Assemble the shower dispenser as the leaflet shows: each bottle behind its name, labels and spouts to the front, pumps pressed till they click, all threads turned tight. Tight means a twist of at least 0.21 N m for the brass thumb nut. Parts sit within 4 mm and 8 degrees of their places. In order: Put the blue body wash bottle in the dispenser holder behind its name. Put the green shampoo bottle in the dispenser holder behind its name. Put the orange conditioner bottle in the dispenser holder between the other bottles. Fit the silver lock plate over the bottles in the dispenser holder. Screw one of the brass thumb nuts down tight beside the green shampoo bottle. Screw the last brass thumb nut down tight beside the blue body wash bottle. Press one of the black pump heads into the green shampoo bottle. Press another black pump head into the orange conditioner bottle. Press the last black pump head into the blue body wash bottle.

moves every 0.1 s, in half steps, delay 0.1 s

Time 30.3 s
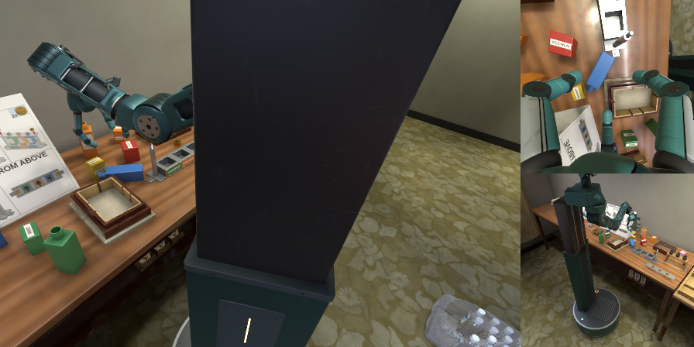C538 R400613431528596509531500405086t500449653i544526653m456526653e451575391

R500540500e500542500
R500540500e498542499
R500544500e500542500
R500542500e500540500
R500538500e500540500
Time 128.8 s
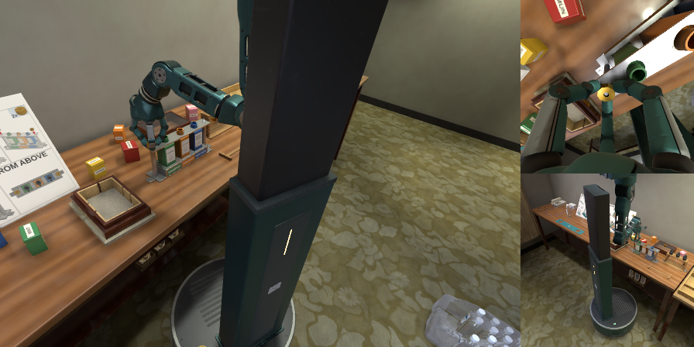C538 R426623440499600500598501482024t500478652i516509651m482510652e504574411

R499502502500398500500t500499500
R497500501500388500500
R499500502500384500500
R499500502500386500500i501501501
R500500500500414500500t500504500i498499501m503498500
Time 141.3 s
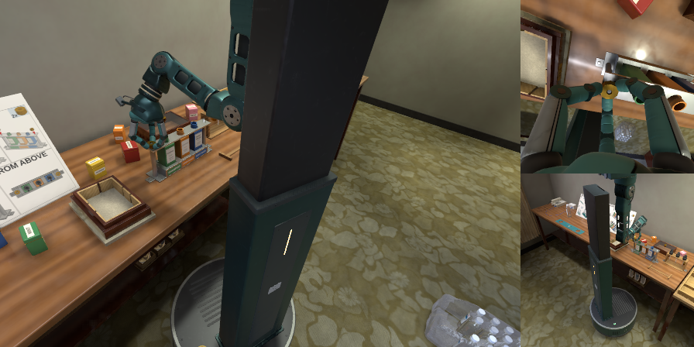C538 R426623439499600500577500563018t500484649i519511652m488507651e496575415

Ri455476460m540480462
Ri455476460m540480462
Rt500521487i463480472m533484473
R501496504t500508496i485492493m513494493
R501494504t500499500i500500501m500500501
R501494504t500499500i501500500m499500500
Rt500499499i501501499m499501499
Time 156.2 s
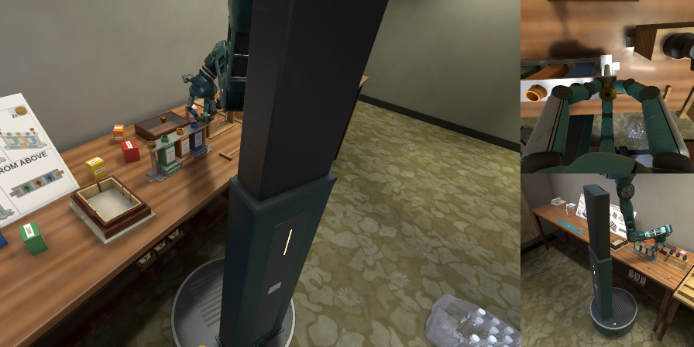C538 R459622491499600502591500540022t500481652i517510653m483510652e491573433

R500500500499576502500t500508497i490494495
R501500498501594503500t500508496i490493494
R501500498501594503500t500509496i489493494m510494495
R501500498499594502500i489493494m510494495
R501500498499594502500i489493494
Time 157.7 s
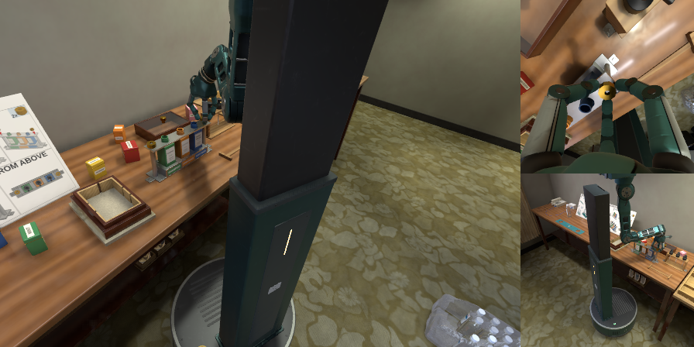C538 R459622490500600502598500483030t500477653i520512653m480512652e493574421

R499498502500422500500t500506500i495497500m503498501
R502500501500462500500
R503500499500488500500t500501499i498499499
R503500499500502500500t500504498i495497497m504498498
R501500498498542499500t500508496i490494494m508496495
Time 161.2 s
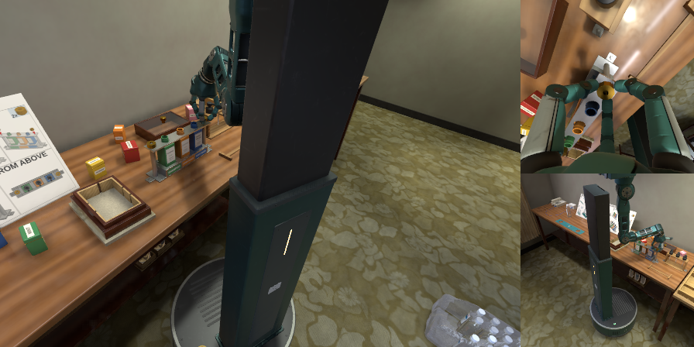C538 R460622490500600502594501465027t500476652i519511652m482510652e493574420

R499500502503384499500
R499500502500406500500t500503501i497498501m503498501
R499498502498446499500
R500498500498480499500t500504500
Rt500501499i499499499m501499499
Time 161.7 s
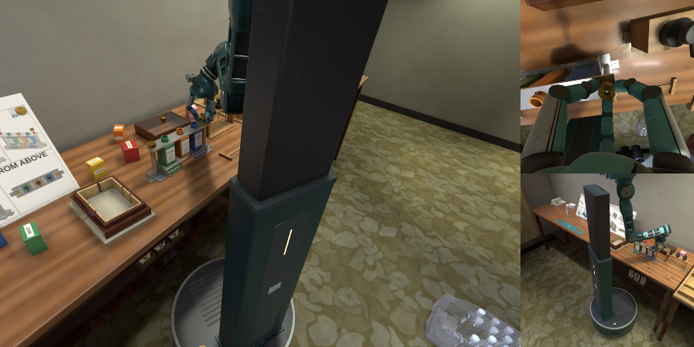C538 R460622491499600502595501530024t500478653i518510653m484510653e491573431

R500500500500500500500t500504498i494497497m506497497
Rt500507497i490494495m510494495
R500500500t500509497i488493494m511494494
hold
Rt500505498i492495496m507496496
R498500499500524500500m507496497
R498500499500568500500
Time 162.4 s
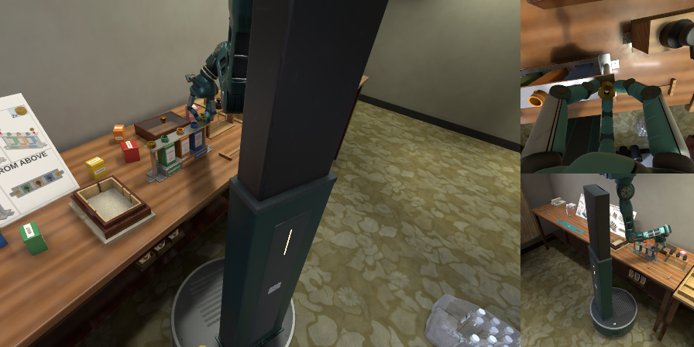C538 R460622491499600502596501528022t500479652i517510652m485509652e491573431

R500500500499602502500
R501500498499614502500t500506498m509495496
R500500500499614502500t500507497i491494495m510495495
R500500500500614500500t500509496i490494495m510494495
R499500502501594503500t500505498i494497497m506497497
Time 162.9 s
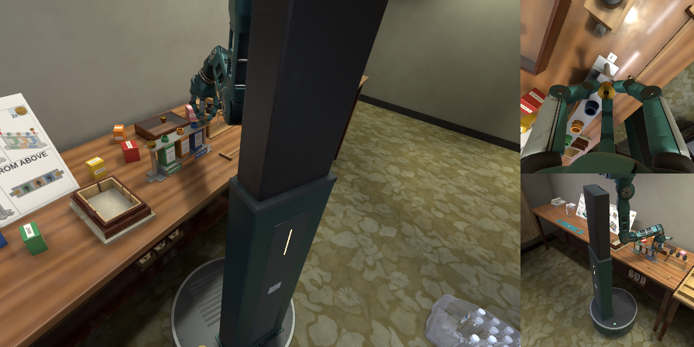C538 R460622490500600501581501442021t500479652i516509652m485509652e494574419

R499500502501554503500t500501500i499500500m501500500
R501500503502502501500t500499500i501501500m499500500
R502500501501446498500t500498500i502501500m499501500
R502500501501406498500t500498500i502501500m498501500
R499500502501388498500t500498500i502501500
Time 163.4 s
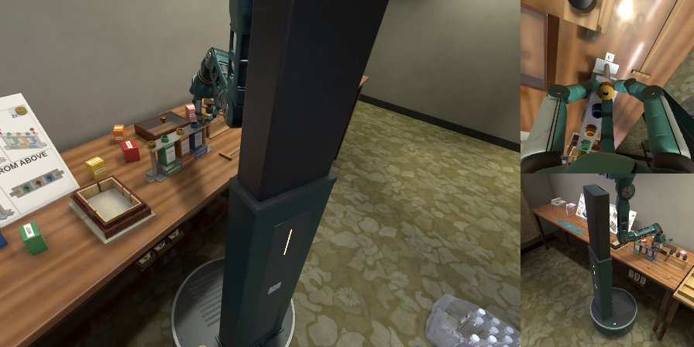C538 R460622490500600502582501443027t500476653i518511652m483510653e494575417

R499500502501386498500
R500500500501384498500
R500500500500400500500t500505500i497498501m503498500
R499500502500438500500
R499500502500474500500t500505500i496498500
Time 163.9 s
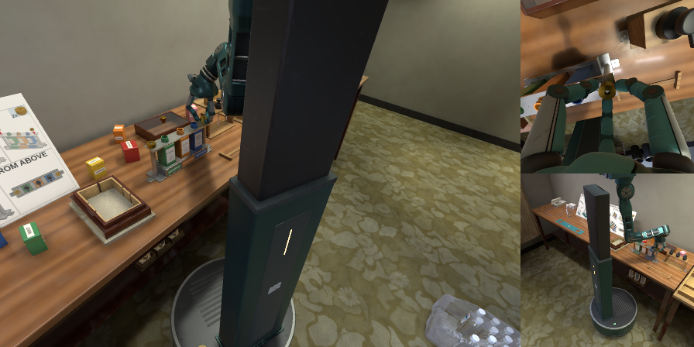C538 R460622491499600502597501524026t500478653i519511653m483510653e492573428

R500500500500492500500t500502499i497498498m503498498
R500500500500516500500t500505497i493496496m508496496
R500500500498560499500t500508496i489494494m512493494
R500500500497598501500t500506497i492496496m509495496
R500498500499614502500t500505498
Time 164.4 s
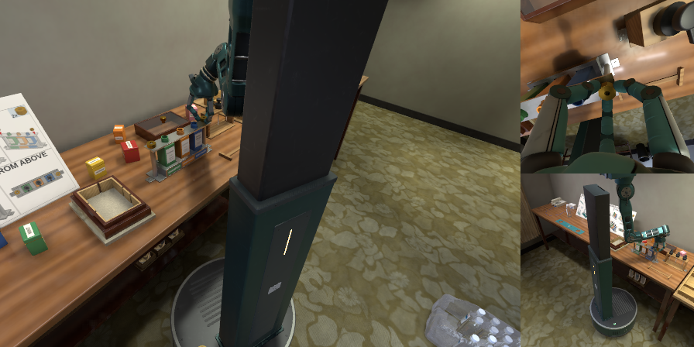C538 R459622490499600501600501503022t500480652i517510652m484509652e492574428

R502498501502616501500t500506498i491495496m509495496
R502500501502612501500t500507497i490495495m510494495
R502498501501598503500t500505498i494497497m507496497
R502498501501564503500t500501499i499499499m502499499
R502498501500516500500t500499500i501500500m499500500
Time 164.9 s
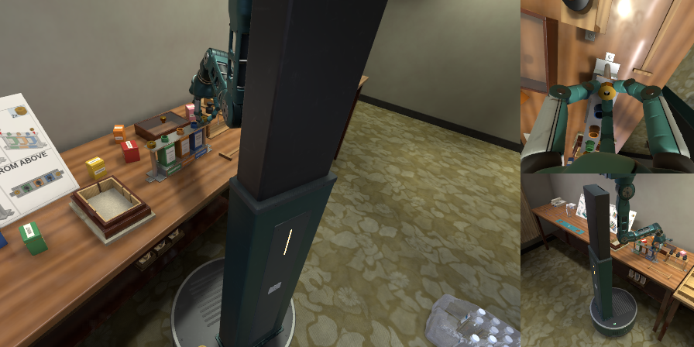C538 R459622490499600502559502419023t500479652i517510652m484509653e495575415

R502500501501456498500t500498500i501501500m499501500
R503500499501412498500t500498500i502501500m499501500
R502500501501390498500t500498500i503501500m499501499
R499500502501384498500
R499500502500384500500
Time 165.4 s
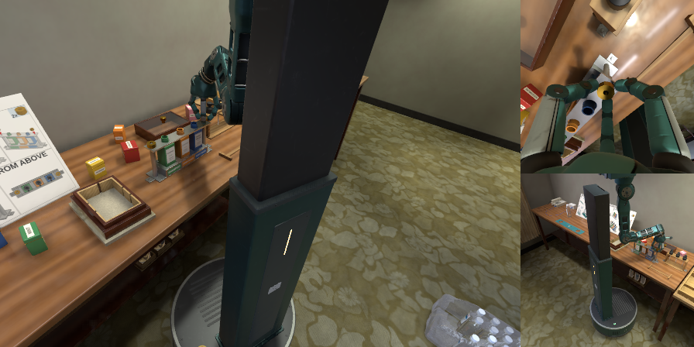C538 R460622490500600502594501467028t500476652i520511652m482510652e494574419

R500500500500394500500t500503500i497498500m503498500
R500500500500430500500t500505500i496498500
R500500500500468500500i496498500
R500500500498490499500t500501500i499500500m501500500
R500500500498508499500t500503499i495497498m504498498
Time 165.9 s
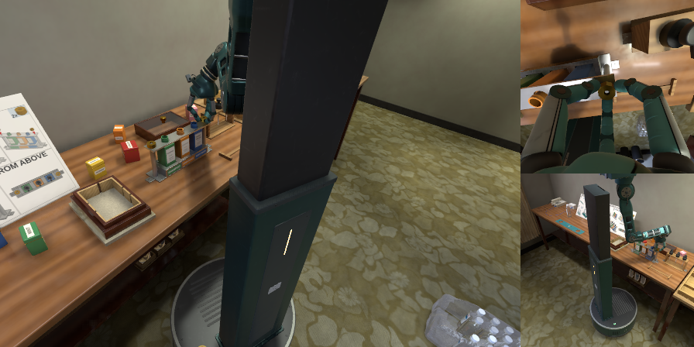C538 R460622491498600502596501530024t500479653i518511653m484509653e491573430

R500500500500550500500t500507497i491495496m509495496
R501500498500592500500t500509496i489493494m511494494
R499500497499612502500t500507497i492495496m509495496
R498500499499616502500t500506497i494496496m507496496
R500498500499614502500t500507497i493496496m508495496
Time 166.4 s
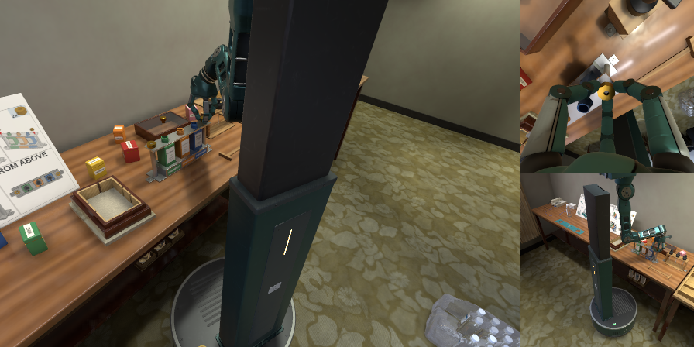C538 R460622490500600501590501457022t500479652i516509652m485509652e494574419

R500498500502604501500t500506498i494496497m506496497
R499498502502570501500t500502499i498499499m502499499
R499498502502528501500t500499500i501500500m499500500
R502500501500468500500i501501500
R502500501501418498500t500498500i502501500m499501500
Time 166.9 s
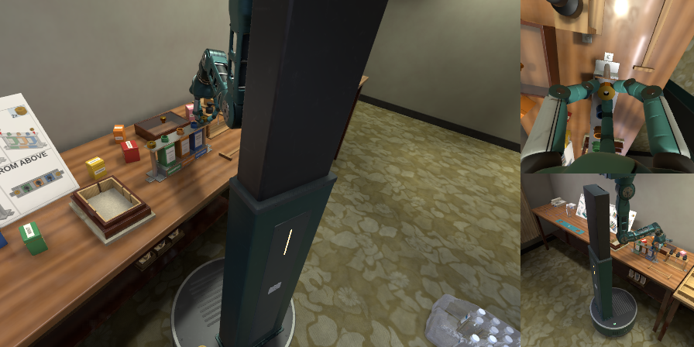C538 R459622490500600502560502420024t500478652i517510652m483510652e495575415

R499500502501392498500t500498500i502501500m498501500
R498500499500386500500i502501500
R500500500500384500500
R499500502500388500500t500503500i499500501m502499500
R499498502500422500500t500505500i497498501m503498500
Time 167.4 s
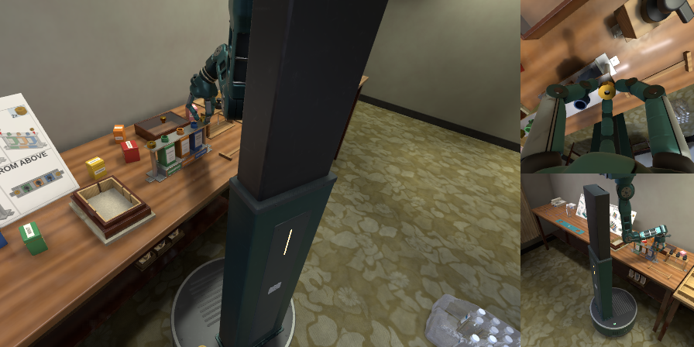C538 R460622490499600502600501503029t500475653i520511652m482511652e493574424

R499498502500462500500t500505500i501501500
R500500500500488500500t500501499i499499499m501499499
Rt500504498i495497497m505497497
Rt500503498
Rt500503499m505497498
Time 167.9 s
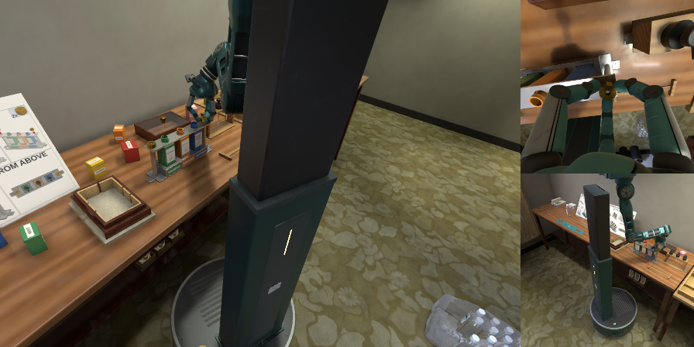C538 R459622490498600502595501530023t500480652i518510652m484509652e491573431

Rt500504499i494497498m506497498
Rt500505498i493496497m507496497
R500500500500504500500
R502500501500542500500
R502500501500586500500
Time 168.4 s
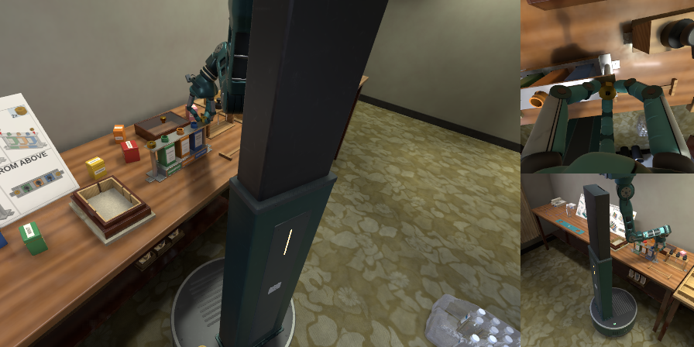C538 R459622490499600502598501519022t500480652i517510652m484509652e492573429

R502500501500610500500i493496497
R502500501499614502500t500506498i492496497m508495496
R502500501499614502500t500507497i491495496m510494495
R502500501501612503500m509495496
R502500501502580501500t500503499i497498499m503498499
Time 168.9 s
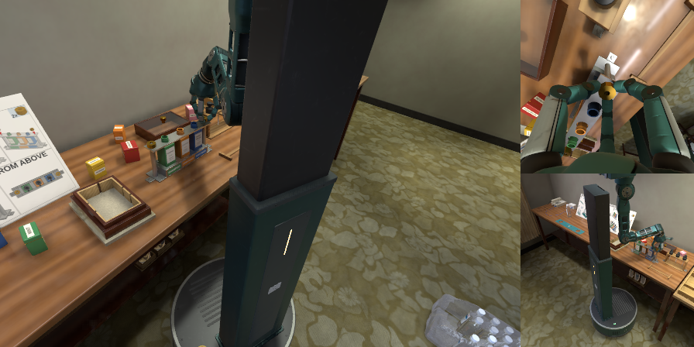C538 R459622490499600501570501428022t500480652i517510652m484509652e494575416

R502500501502538501500t500499500i501500500m499500500
R504500499501478498500t500498500i501501500m499501500
R504500499501426498500t500498500i502501500m499501500
R502500501501396498500t500499500m499501500
R499500502500388500500
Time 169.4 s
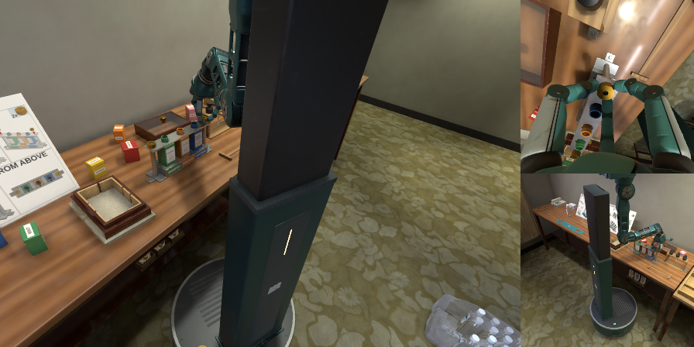C538 R460622490500600502581501441027t500477652i519511652m482510652e494575416

R499500502501384498500
R499500502503384499500i500500501m501500500
R499498502502414501500i497498501m503498500
R500498500500456500500
R501500498498484499500t500501500i499499500m501500500
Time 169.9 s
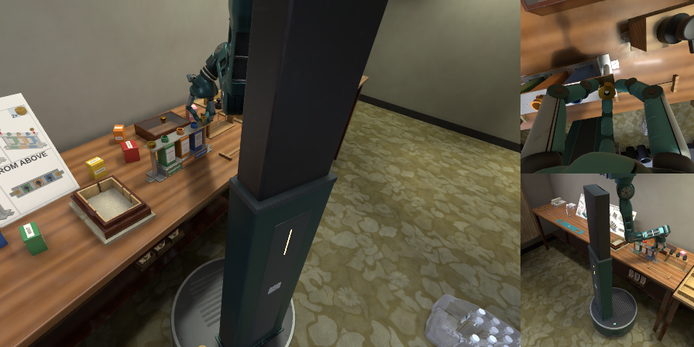C538 R460622491499600503596501526026t500477652i519511653m483510653e492573429

Rt500504498i495497497m504498497
R500500500498532499500t500507497i491495495m508495495
R500502500498578499500m508496496
R498500499499608502500t500505499i494496497m506497498
R499498497501616503500
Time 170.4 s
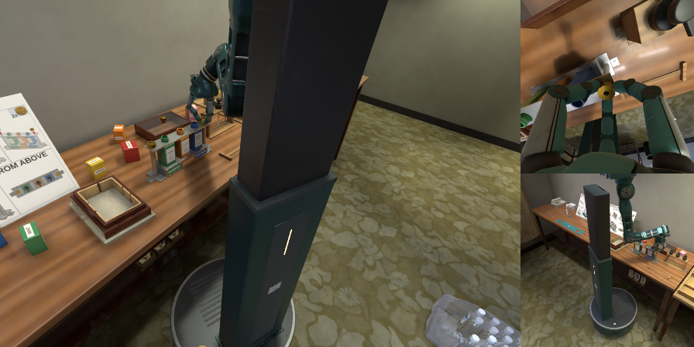C538 R460622491500600501599501485022t500479651i517510652m485509651e493574424

R500500500501614503500t500506498i493496497m507496497
R500500500499612502500
R499500502501586503500t500503499i497498499m503498499
R499500502502548501500t500500499i501500500m499500500
R499500502501490498500t500499500i501501500
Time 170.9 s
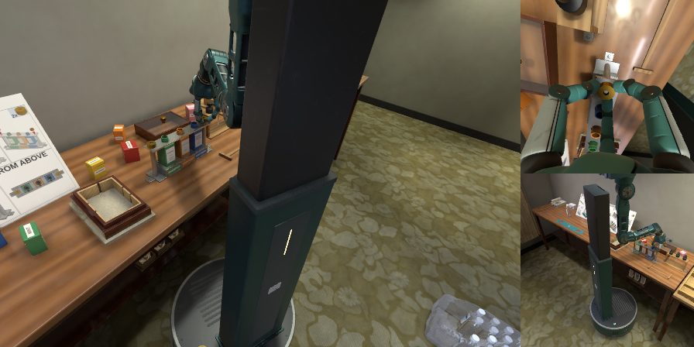C538 R460622490499600502557502418023t500478652i517510652m484509652e495575414

R501500503499434497500t500498500i502501500m499501500
R501502503501400498500t500498500i502501500m499501500
R500500500500388500500
R498500499500384500500
R499498502500384500500t500501500m499500499
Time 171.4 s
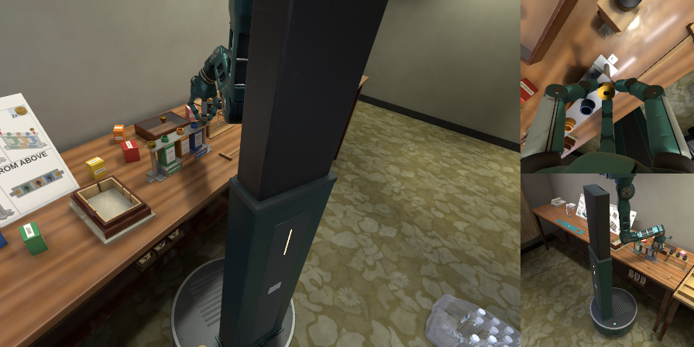C538 R460622490499600502599501485028t500475652i519511652m482510652e493574423

R499500502500406500500t500504500i497498500m503499500
R499500502500446500500i501500500
R500500500500478500500t500504501
Rt500500499i498499499m501499499
R500500500500524500500t500503498i493496498m506497497
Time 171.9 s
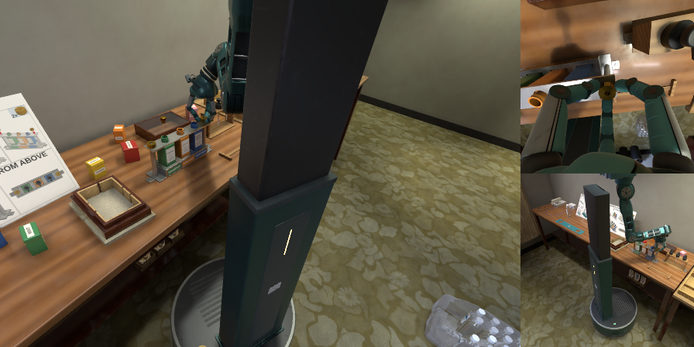C538 R459622491498600502595501531025t500479653i519511652m483510653e491573431

R502502501498570499500i494497498m505497497
R500500500498604499500
R501500498499616502500t500504499i495497498m506496497
R501500498501614503500t500505498i494497498m507496497
R502500501501612503500t500506498i493496497m508495496
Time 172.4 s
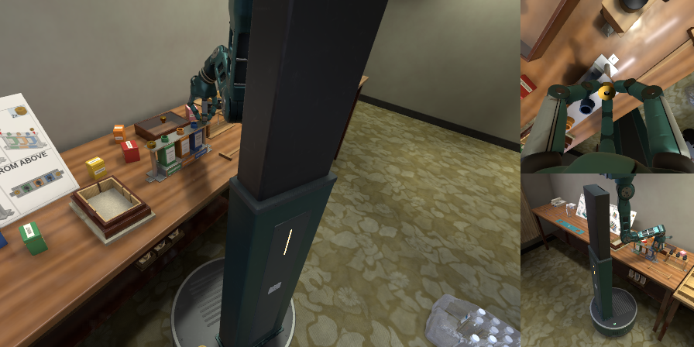C538 R459622490499600501587501450023t500479652i517510652m484509652e494574418

R502500501501592503500t500503499i496498499m504497498
R502500501502556501500t500501500i500500499m501500500
R502500501501504498500t500499500i501501500m499501500
R502500501499446497500t500498500i502501500m499501500
R502500501499406497500
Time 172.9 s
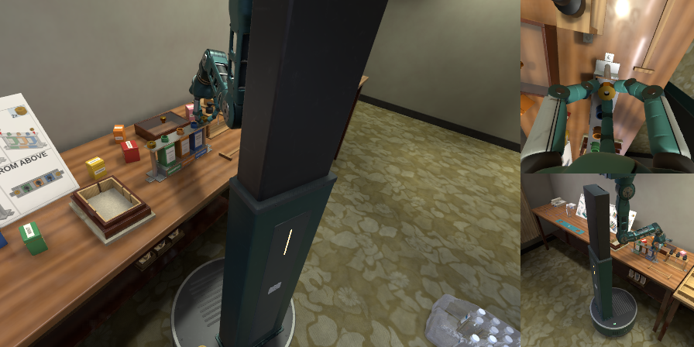C538 R460622490500600502570501428026t500477652i518510652m482510652e495575416

R500500500500388500500
R499500502500384500500
R499500502503382499500
R499500502502400501500t500504500i497499500m503498500
R500498500500438500500
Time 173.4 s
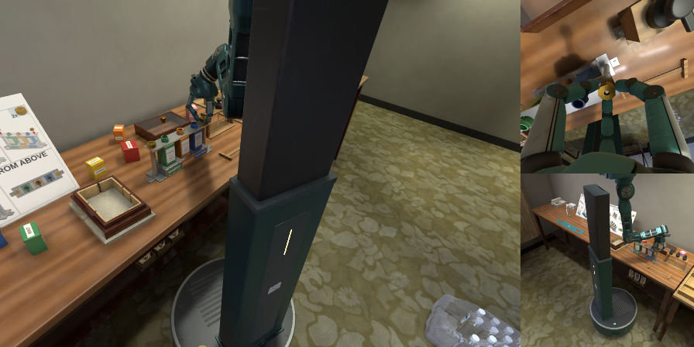C538 R460622490499600503599501511027t500476652i519511652m482510652e492574426

R500498500498474499500t500504500
Rt500501499m502499499
Rt500504498i494497497m506497497
R500500500500500500500t500507497i490494495m510494495
Rt500508497i489494495m510494495
hold
